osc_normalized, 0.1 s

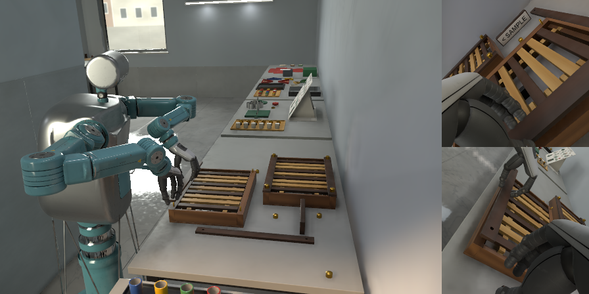R 348 -277 138, 0 0 -100, 49 87 0, 25, tips 15 27 124, 24 67 125, 6 66 125. L 387 -8 94, 0 0 -100, -97 26 0, 25, tips 15 -27 125, 24 -67 125, 6 -67 126. Base. Camera 468 -1385 686, 4 94 -33, 100 -5 -4

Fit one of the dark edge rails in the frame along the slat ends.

[0.000, 0.000, 0.000, 0.000, 0.000, 0.000, 0.49, 0.000, 0.000, 0.000, 0.000, 0.000, 0.000, 0.000, 0.000, 0.000, 0.000, 0.000, 0.000, 0.000, 0.000, 0.000, 0.79, 0.000, 0.000, 0.000, 0.000, 0.000, 0.000, 0.000, 0.000, 0.000, 0.000, 0.000, 0.000]
